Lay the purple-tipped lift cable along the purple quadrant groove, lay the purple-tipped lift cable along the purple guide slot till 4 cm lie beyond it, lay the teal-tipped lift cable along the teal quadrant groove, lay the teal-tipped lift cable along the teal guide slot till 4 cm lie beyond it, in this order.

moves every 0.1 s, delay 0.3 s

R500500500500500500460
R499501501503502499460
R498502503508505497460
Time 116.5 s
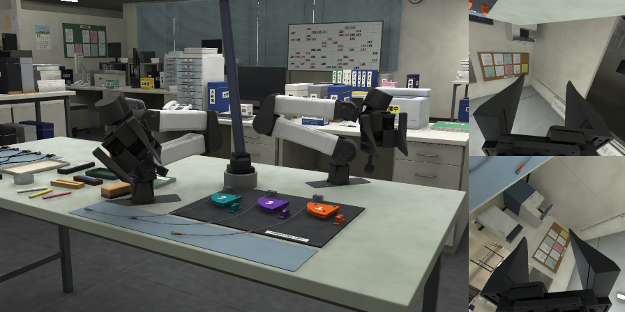C512 R453566503540522411574435517075 L605563552506516401599491505075

R496504505515510494473
R495506506522515492500
R494507507526518493500
R494508507527519495500
R493509506526520497500
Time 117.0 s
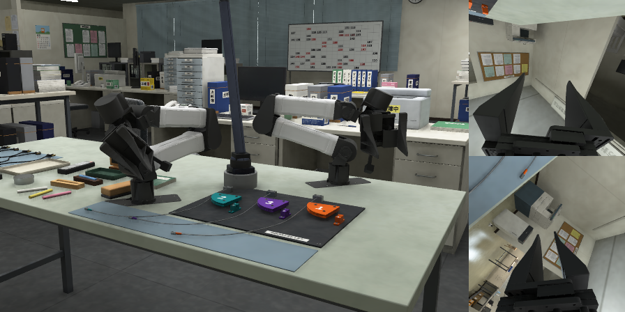C512 R452568505529540413568428490026 L605563552506516401599491505075

R493509506526521498500
R493508506526522500500
R493508505525523503500
R494508505524523505500
R494508505523524508500
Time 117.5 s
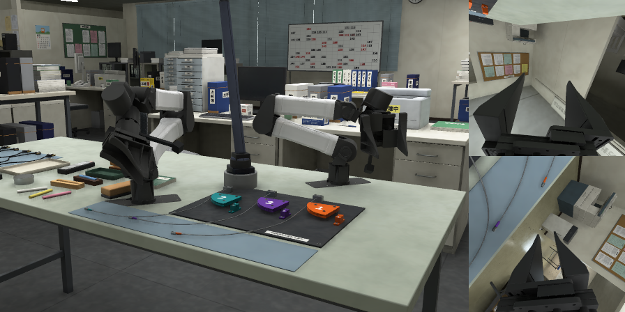C512 R450573509508573432554440441026 L605563552506516401599491505075

R494509504522524510500
R494511504521523513500
R495510504518521514500
R496509503514518514500
R496508502511514512500
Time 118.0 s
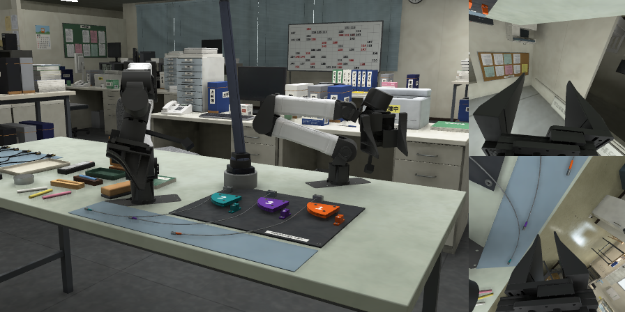C512 R447578513474593475526482405026 L605563552506516401599491505075

R497506501508510511500
R497503500504505508500
R499501498501502504500
hold
hold
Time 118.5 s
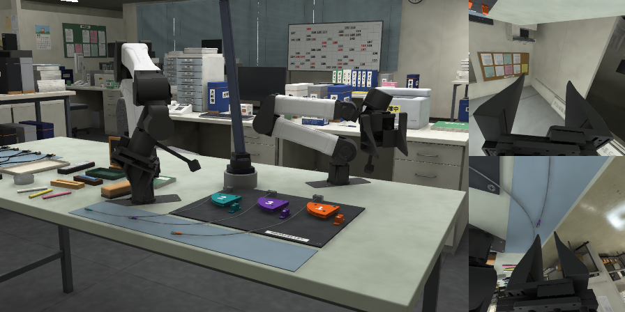C512 R446582515457590497509501400026 L605563552506516401599491505075

R501500499500498500500
R500506500502492500500
R499512500504487500500
R498519501503490500500
R498522501
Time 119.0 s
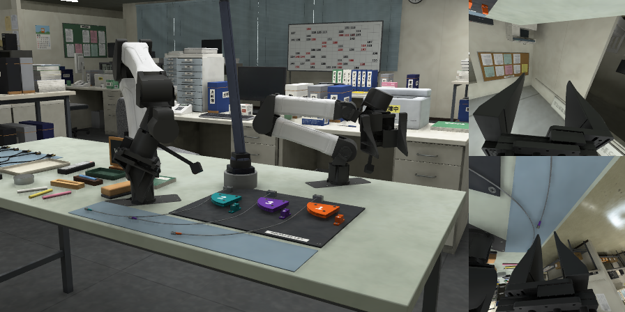C512 R446582514457590496512501401026 L605563552506516401599491505075

R499524501501499500500
R499522500
R499518500
R499513500
R500511500
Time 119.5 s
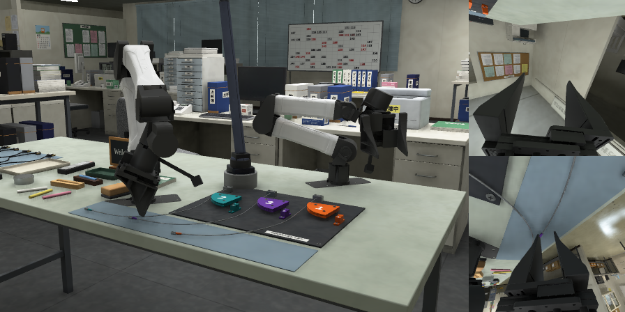C512 R446592515458591495521504402026 L605563552506516401599491504075

R500512500500500500474
R500513500
hold
hold
R501511491
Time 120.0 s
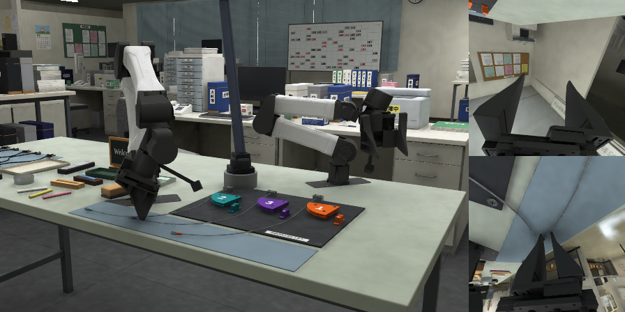C512 R445594517457590497523508403000 L605563552506516401599491505075

R501505491
R502497491
R502490491495502501500
R502485491
R502488492
hold
R500498498499500501500
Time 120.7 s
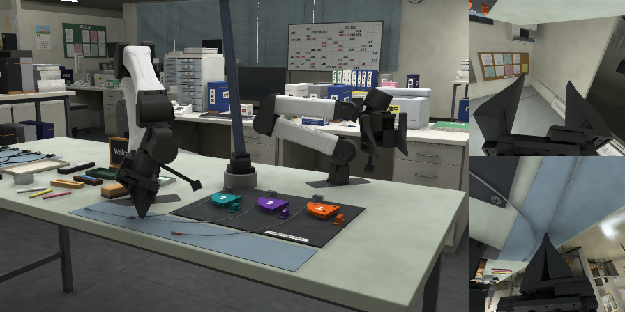C512 R445591516456590496522506403000 L605563552506516401599491505075

hold
hold
hold
hold
R506498492499496503500
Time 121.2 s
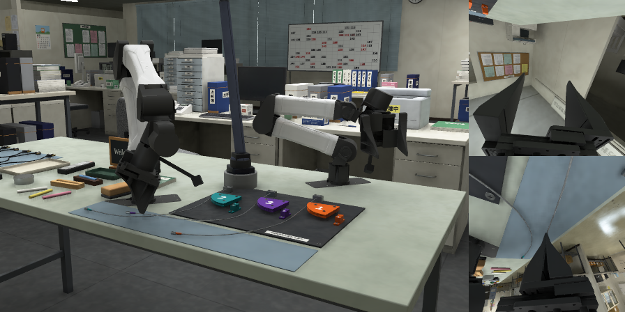C512 R446590515456590494522504402000 L605563552506516401599491505075

R513498482497491506500
R519497466496484508500
R522497452495479509500
R523498444494475509500
R523499445493473509500
R525498447493472509500
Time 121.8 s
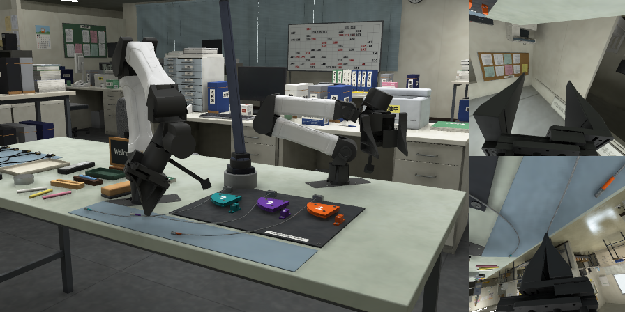C512 R452588503450585481540503408000 L605563552506516401599491505075

R528497449492472509500
R533497452491472507500
R538496456491473506500
R545496462492476505500
R550497468494478503500
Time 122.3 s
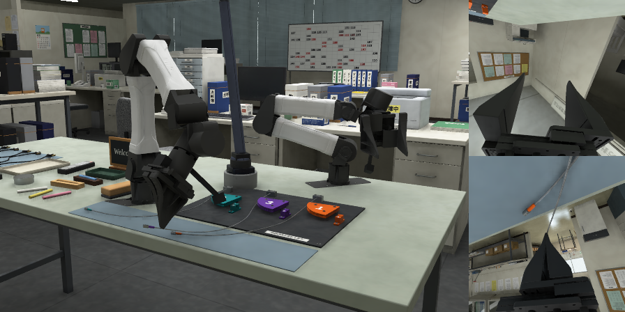C512 R466588475458572445580502440000 L605563552506516401599491505075

R553496474497480501500
R555495476498481500500
R557493480499481499500
R558493484499481499500
R561492489499480499500
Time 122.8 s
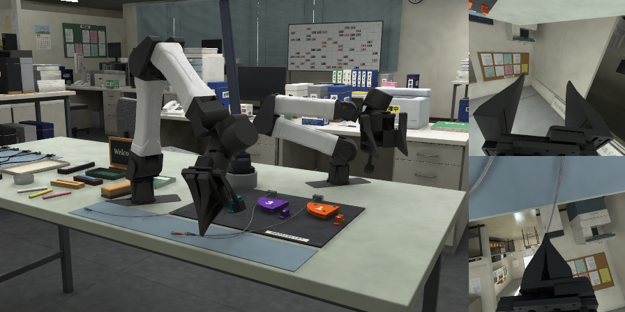C512 R491585461478567429596502473000 L605563552506516401599491505075

R562491493499480499500
R563490498499479499500
R564489501499479499500
R563489506499479499500
R563489509499479499500
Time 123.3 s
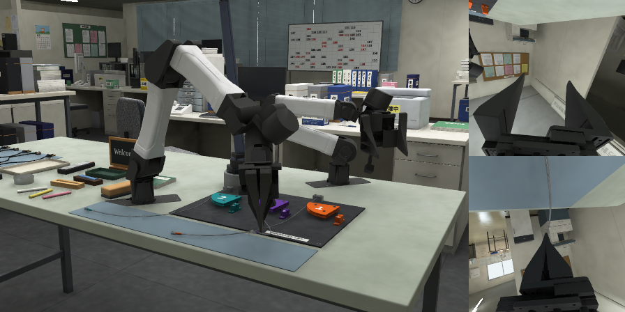C512 R517582458502566425600501503000 L605563552506516401599491505075

R561490515499478500500
R558491518499478500500
R547494518499482500500
R534498515499487500500
R519500510500492500500
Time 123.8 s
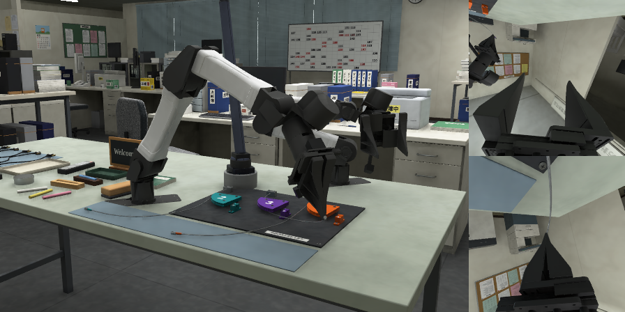C512 R547576463529565430592501539000 L605563552506516401599491505075

R509501505
hold
hold
hold
R492502494505503505500
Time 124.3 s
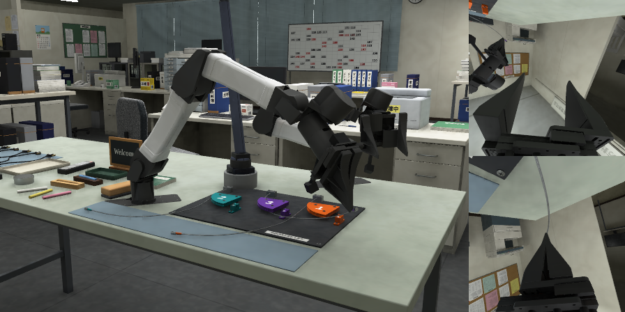C512 R556576467537565434587501550000 L605563552506516401599491505075

R480504488509508510500
R464505484508514508500
R450508482504519504500
R442510482501522501500
R439508485500523500500
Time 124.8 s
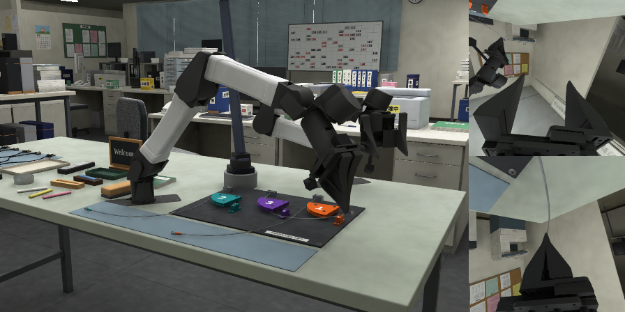C512 R546577462522573435593505538000 L605563552506516401599491505075

R439503491499522500500
R439501495499522500500
R440503500499521500500
R440507503499521500500
R438508507499521500500
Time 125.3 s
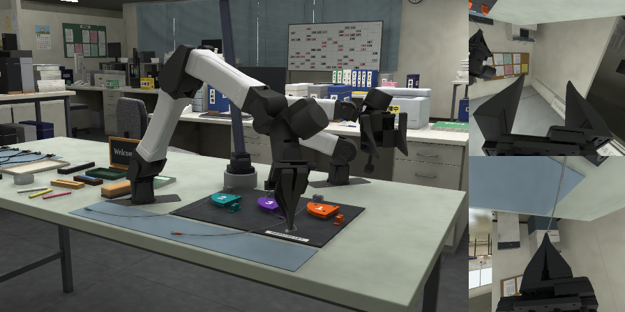C512 R519581457498574432600507504000 L605563552506516401599491504075

R439507508498521500500
R439505509497521500500
R440504510496521500500
R440503515495520500500
R443502518495519501500
